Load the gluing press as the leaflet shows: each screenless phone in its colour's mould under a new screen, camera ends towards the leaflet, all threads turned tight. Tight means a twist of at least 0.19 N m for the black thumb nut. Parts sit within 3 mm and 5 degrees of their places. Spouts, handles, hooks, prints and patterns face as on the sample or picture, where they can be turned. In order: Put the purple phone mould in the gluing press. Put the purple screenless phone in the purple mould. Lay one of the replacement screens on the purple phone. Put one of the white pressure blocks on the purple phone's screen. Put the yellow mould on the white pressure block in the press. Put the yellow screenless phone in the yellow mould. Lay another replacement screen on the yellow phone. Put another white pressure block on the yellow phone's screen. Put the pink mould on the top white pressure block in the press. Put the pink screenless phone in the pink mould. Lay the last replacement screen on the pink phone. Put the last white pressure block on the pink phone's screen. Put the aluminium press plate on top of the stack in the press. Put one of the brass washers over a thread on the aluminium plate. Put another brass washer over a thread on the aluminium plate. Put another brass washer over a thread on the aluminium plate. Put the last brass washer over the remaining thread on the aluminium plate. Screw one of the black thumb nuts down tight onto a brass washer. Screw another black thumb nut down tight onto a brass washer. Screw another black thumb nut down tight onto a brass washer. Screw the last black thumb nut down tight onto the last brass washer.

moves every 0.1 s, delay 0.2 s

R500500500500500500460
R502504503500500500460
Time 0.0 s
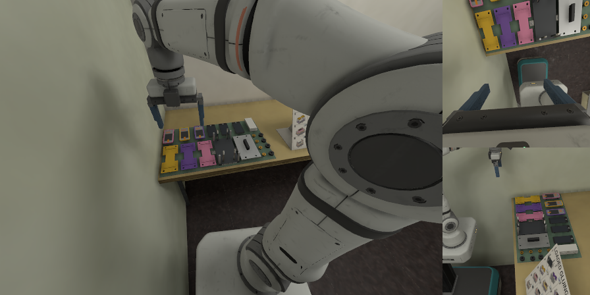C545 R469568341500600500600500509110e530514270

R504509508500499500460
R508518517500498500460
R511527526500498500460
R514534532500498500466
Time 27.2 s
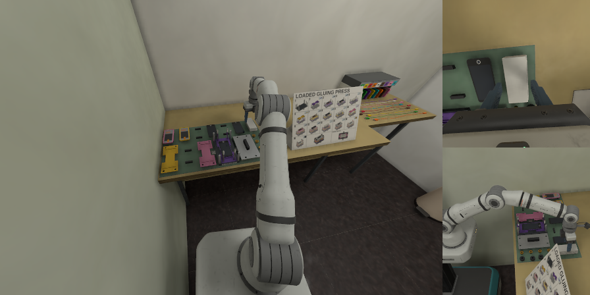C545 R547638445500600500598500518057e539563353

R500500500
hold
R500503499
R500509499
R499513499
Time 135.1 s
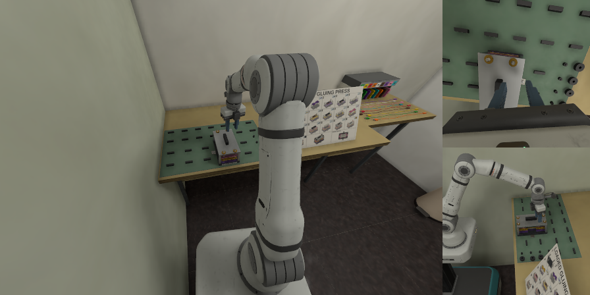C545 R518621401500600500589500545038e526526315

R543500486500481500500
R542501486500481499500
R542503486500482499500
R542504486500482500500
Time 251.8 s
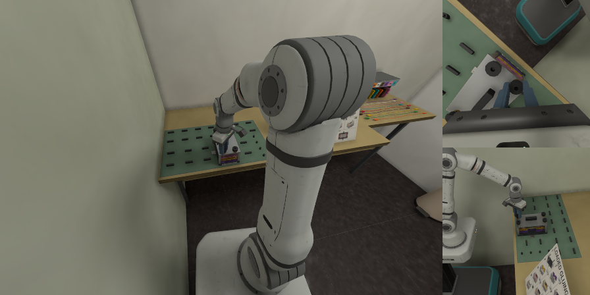C545 R502628370500600499430500428025e524518295

R500499501500514500507
hold
hold
hold
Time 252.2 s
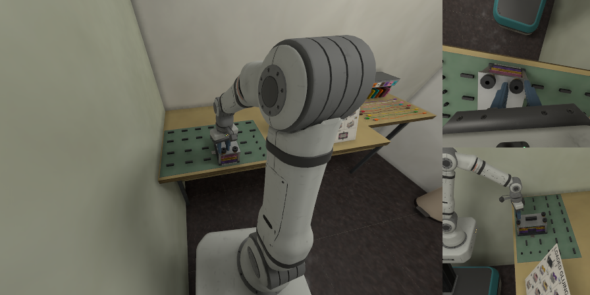C545 R502628370500600500409500458032e524518295

hold
R500500499500477500500
R500500499500454500500
R500500500500441500500
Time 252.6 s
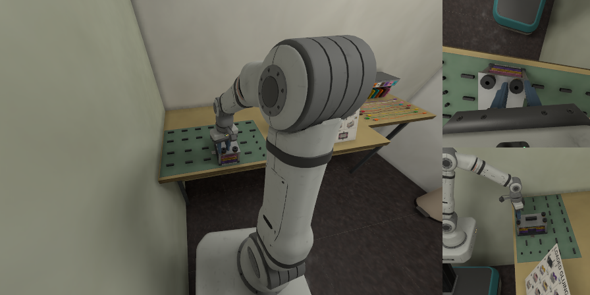C545 R502628370500600500420500441032e524518295

R500500500500441500500
R500500500500440500500
R500500500500440500500
R500500500500440500500
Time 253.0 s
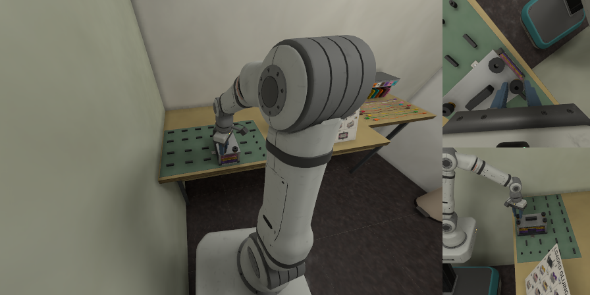C545 R502628370500600500479500402032e524518295

R500500500500440500500
R500500500500440500500
R500500500500441500500
R501500500500441500500
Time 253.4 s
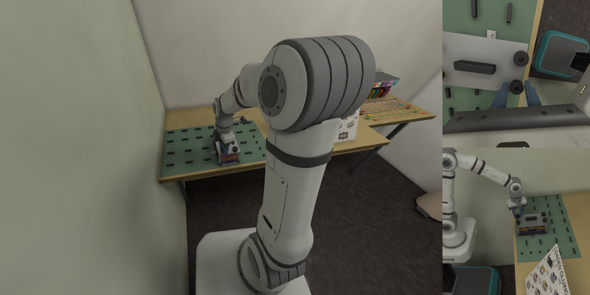C545 R502628370501600500559500419032e524518295

R501500500500440500500
R500499500500440500500
R500499500500440500500
R500500500500440500500
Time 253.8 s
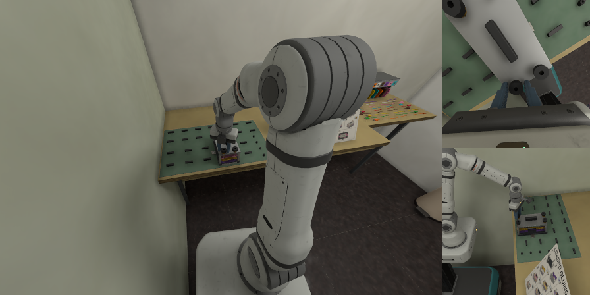C545 R502628370500600500599500489032e524518295

R500500500500440500500
R500500500500440500500
R500500500500440500500
R500500500500441500500
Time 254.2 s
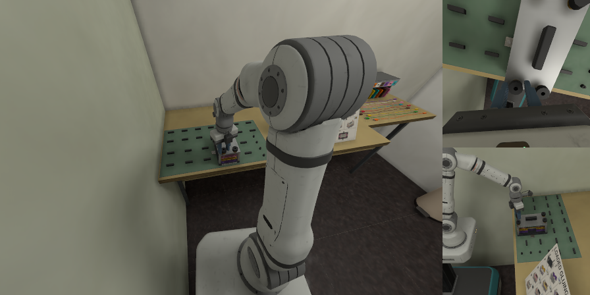C545 R502628370500600500575500566032e524518295

R500500500500441500500
R500499500500440500500
R500499500500440500500
R500500500500440500500
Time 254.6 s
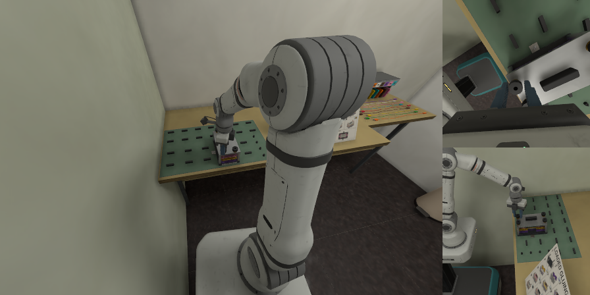C545 R502628370500600500502500600032e524518295

R500500500500440500500
R500500499500440500500
R500500499501440500500
R500500500501440500500
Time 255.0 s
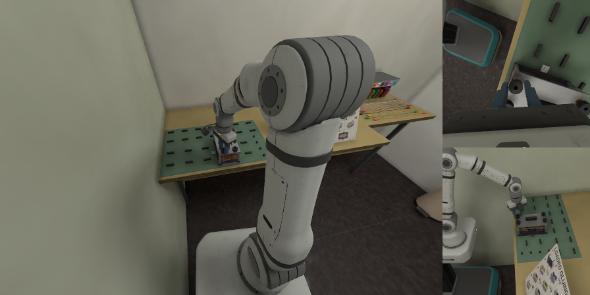C545 R502628370500600500427500568032e524518295

R500500500500443500500
R500500500500456500500
R500500500500472500500
R500499500500487500500
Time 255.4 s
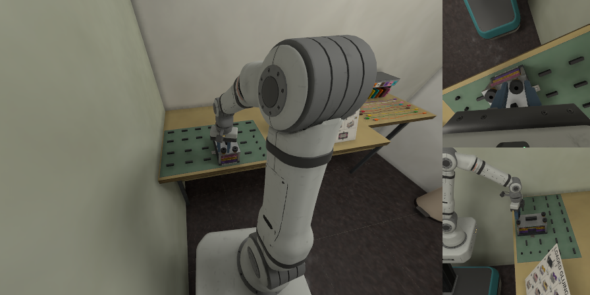C545 R502628370500600500400500499032e524518295

hold
hold
R500500500500500500483
hold
hold
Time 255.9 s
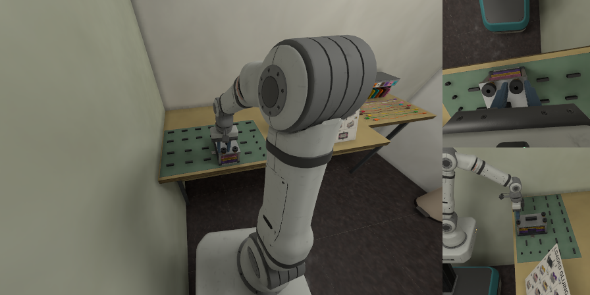C545 R502628370500600500401500488032e524518295

hold
hold
hold
R500500500500523500500
R500500500500547500500
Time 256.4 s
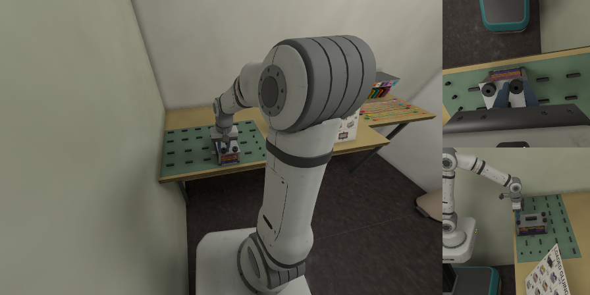C545 R502628370500600500401500488027e524518295

R500500500500559500500
R500500500500559500500
R500500500500560500500
R500500500500560500500
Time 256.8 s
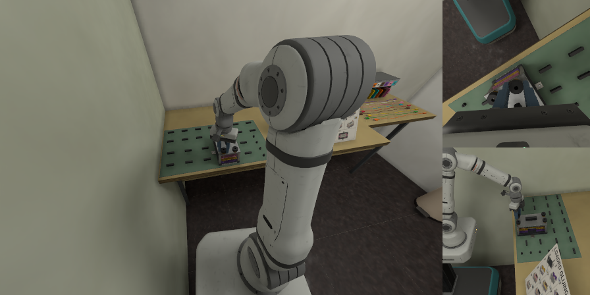C545 R502628370500600500417500556027e524518295

R500500500500560500500
R500500500500560500500
R500500500500560500500
R500500500500560500500
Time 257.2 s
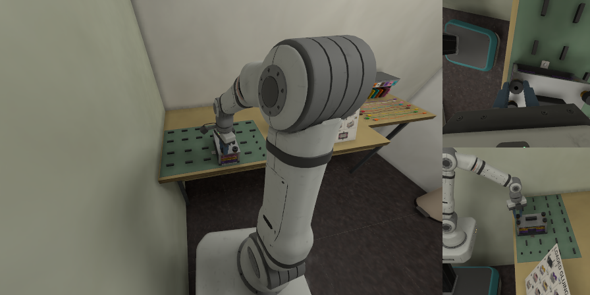C545 R502628370500600500475500597027e524518295

R500500501500560500500
R500500501500560500500
R500500501500559500500
R500500501500559500500
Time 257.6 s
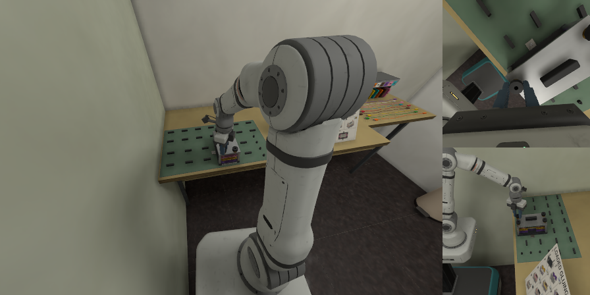C545 R502628370500600500555500583027e524518295

R500500501500560500500
R500500501500560500500
R500500501500560500500
R500500501500560500500
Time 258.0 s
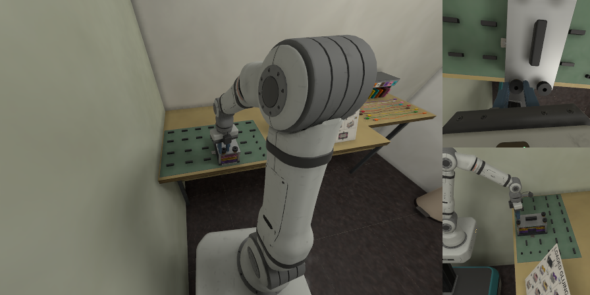C545 R502628370500600500599500515027e524518295

R500500501500560500500
R501500501500560500500
R501500501500560500500
R501500501500560500500
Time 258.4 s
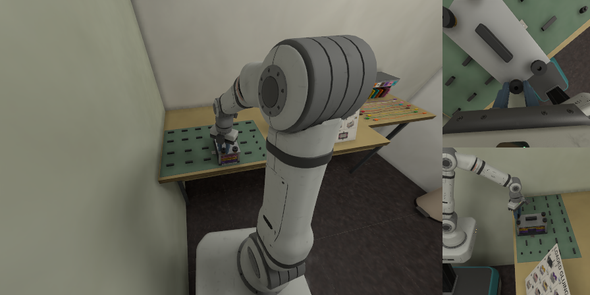C545 R502628370500600500578500437027e524518295

R501500501500560500500
R501500501500560500500
R501499501500560500500
R501499501500559500500
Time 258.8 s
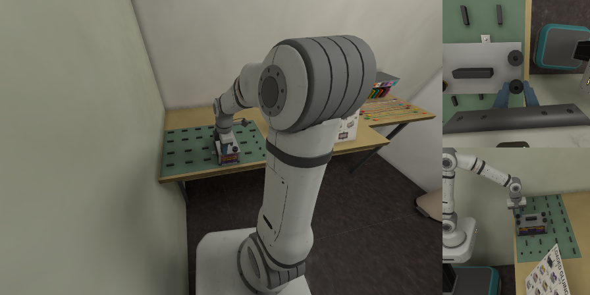C545 R502628370500600500505500400027e524518295

R501499500500559500500
R501499500500557500500
R501499500500544500500
R501499500500528500510
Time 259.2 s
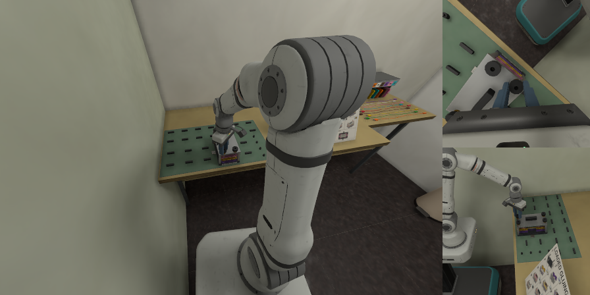C545 R502628370500600500430500428027e524518295

R501500500500513500506
hold
hold
R500500500500500500500
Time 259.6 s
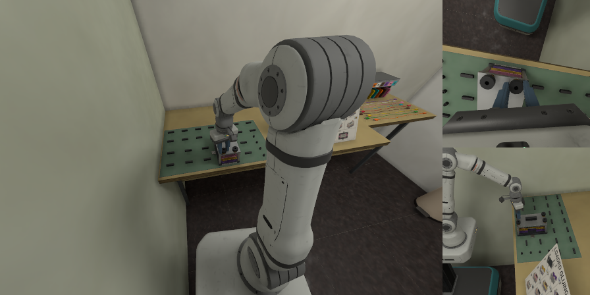C545 R502628370500600500410500457033e524518295

hold
hold
hold
hold
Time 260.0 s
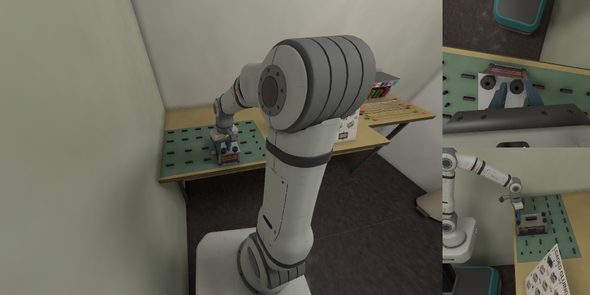C545 R502628370500600500410500457033e524518295

hold
R500500500500477500500
R500500500500454500500
R500500500500441500500
R500499500500440500500
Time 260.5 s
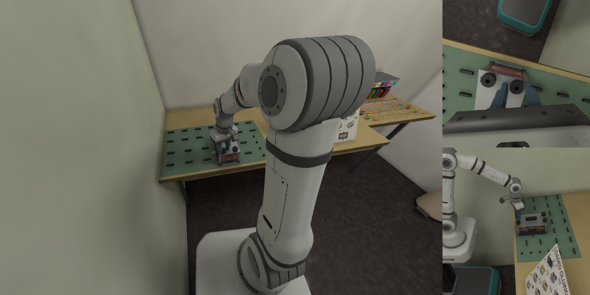C545 R502628370500600500433500425033e524518295

R500499500500440500500
R500500500500440500500
R500500500500440500500
R500500499500440500500
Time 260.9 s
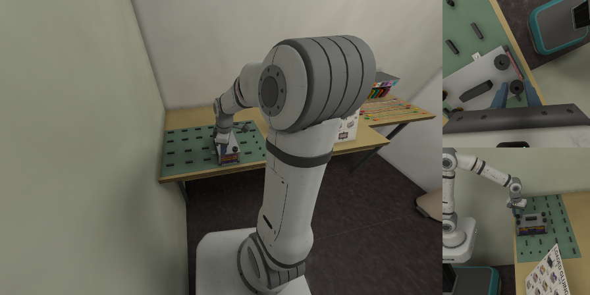C545 R502628370500600500500500400033e524518295

R500499499500440500500
R500500500500440500500
R500500501500441500500
R500500500500441500500
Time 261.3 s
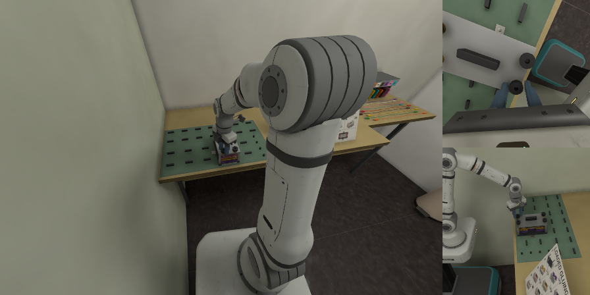C545 R502628370500600500575500433033e524518295

R500500500500440500500
R500500500500440500500
R500500500500440500500
R500499500500440500500
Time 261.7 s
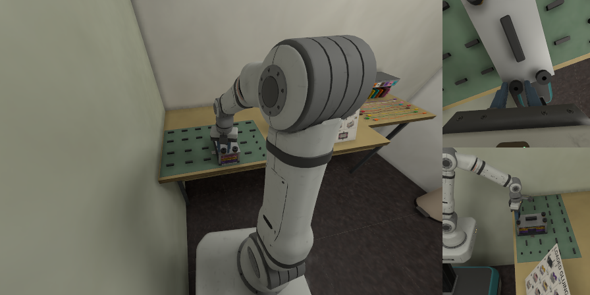C545 R502628370500600500599500510033e524518295

R500499499500440500500
R500500500500440500500
R500500500500440500500
R500500500501441500500
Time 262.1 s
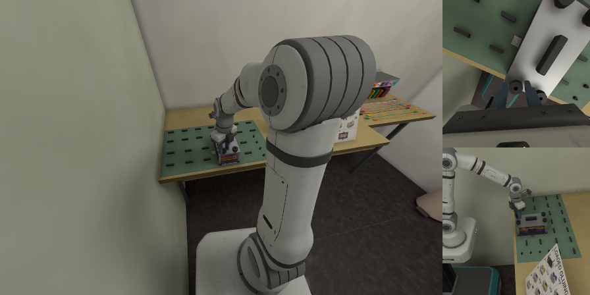C545 R502628370500600500550500586033e524518295

R500500500501441500500
R500500499500440500500
R500500500500440500500
R500500500500440500500
